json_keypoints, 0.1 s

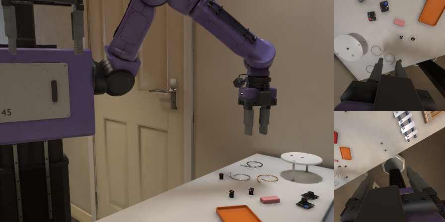R 422 23 1184, 0 0 -100, 0 -100 0, 94. L 317 581 962, 0 -1 -100, -20 -98 1, 36. Base. Camera 1008 -32 1156, -89 43 -15, 43 90 -1
{"right": {"points": [422.4, 22.7, 1304.1, 422.4, 79.8, 1184.2, 422.5, -34.2, 1184.0]}, "left": {"points": [317.7, 582.0, 1082.4, 311.7, 553.6, 962.6, 323.2, 608.4, 962.2]}, "base": [0.0, 0.0, 0.000]}

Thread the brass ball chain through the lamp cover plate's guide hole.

{"right": {"points": [423.0, 22.5, 1303.8, 422.9, 79.6, 1183.9, 423.0, -34.4, 1183.8]}, "left": {"points": [317.2, 596.8, 1020.2, 311.1, 576.7, 900.2, 323.6, 616.8, 900.2]}}
